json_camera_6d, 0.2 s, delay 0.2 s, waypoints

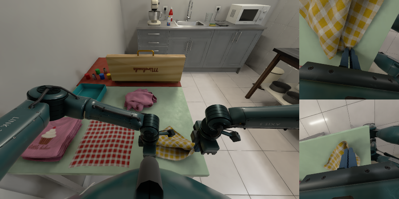R 199 205 486, -1 73 68, -1 68 -73, 2. L 1 238 530, 0 73 68, -4 68 -73, 6. Base. Head 0 43. Camera 1349, 0 -73 -68
{"right": {"position": [0.199, 0.205, 0.486], "rotation": [1.000, 0.012, -0.003, -0.011, 0.684, -0.729], "gripper": 0.002}, "left": {"position": [0.001, 0.238, 0.530], "rotation": [0.999, 0.028, -0.032, -0.042, 0.682, -0.730], "gripper": 0.006}, "base": [0.000, 0.000, 0.000], "head": [-0.001, 0.752]}

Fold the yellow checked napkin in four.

{"right": {"position": [0.200, 0.205, 0.486], "rotation": [1.000, 0.013, -0.004, -0.012, 0.684, -0.729], "gripper": 0.000}, "left": {"position": [0.000, 0.239, 0.532], "rotation": [0.999, 0.024, -0.030, -0.038, 0.679, -0.734], "gripper": 0.001}, "base": [0.000, 0.000, 0.000], "head": [-0.001, 0.752]}
